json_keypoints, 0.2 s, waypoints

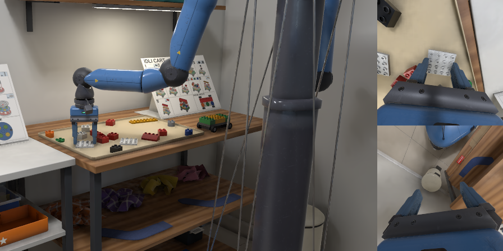R 325 -304 115, 0 0 -100, 34 94 0, 94. L 292 572 24, 0 0 -100, 17 99 0, 56. Base. Camera -1282 786 487, 90 -35 -25, -35 -94 4
{"right": {"points": [325.2, -303.9, 235.0, 305.9, -357.4, 114.9, 344.3, -250.0, 115.1]}, "left": {"points": [291.9, 572.5, 143.5, 298.2, 609.8, 23.5, 285.4, 534.9, 23.6]}, "base": [0.0, 0.0, 0.000]}

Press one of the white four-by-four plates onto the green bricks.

{"right": {"points": [325.4, -303.5, 235.2, 306.0, -357.0, 115.1, 344.4, -249.6, 115.2]}, "left": {"points": [291.9, 572.4, 147.2, 297.4, 604.9, 27.2, 286.4, 539.8, 27.2]}, "base": [-0.1, -0.1, 0.000]}
